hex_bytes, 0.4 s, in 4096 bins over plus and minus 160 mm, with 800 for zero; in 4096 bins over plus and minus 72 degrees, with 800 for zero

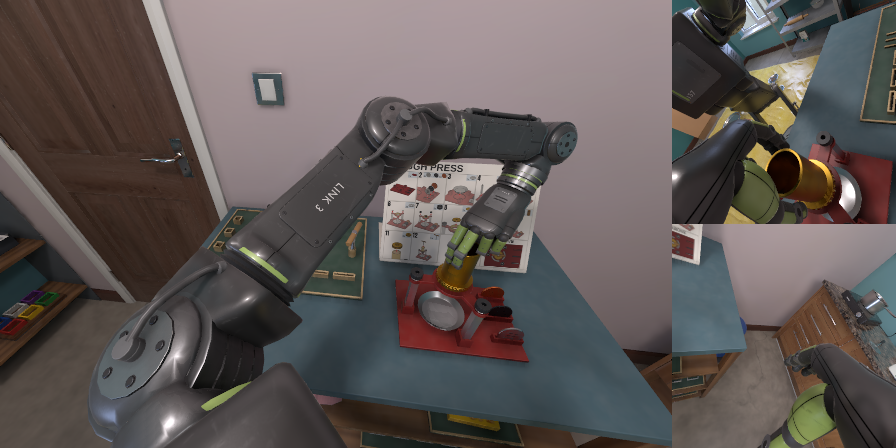R 496 323 -62, 0 100 0, 78 0 63, 96, tips 15 -12 123, 21 106 124, 4 106 125, -13 107 122, -28 104 102. L 254 351 362, 0 100 1, 77 0 64, 64, tips 15 -7 124, 24 -86 126, 6 -87 125, -10 -42 57, -22 -42 53. Base. Head 51 38. Camera 574, 0 62 79, 100 0 0

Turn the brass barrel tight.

80C8027FD80080080000080080080080080080080080080080080080080080080080A80480C7FC80528A5747FE7F27FF7F480E80080081680080281D83680A81982D800800800800800
